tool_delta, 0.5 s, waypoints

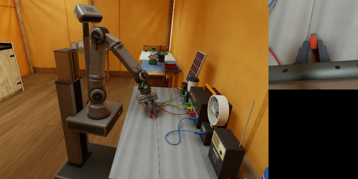R 118 487 837, 30 84 -45, -95 24 -18, 19. Base. Camera 511, 1 37 93, 100 -2 0

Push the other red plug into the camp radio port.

R498499504493500496500 B500500500
